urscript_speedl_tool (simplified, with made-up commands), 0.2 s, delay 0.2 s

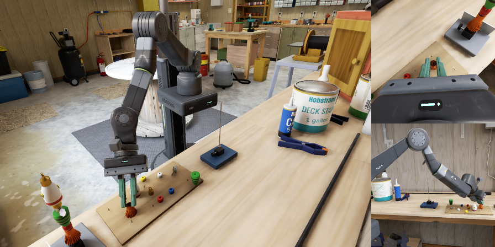R -171 444 390, 9 75 -66, -99 0 -13, 15. Camera 495, -2 48 88, 100 4 0

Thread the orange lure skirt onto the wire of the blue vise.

speedl(in_tool([0.085, -0.018, -0.106, 0.02, 0.04, -0.07]), a=5)
rq_move(230)
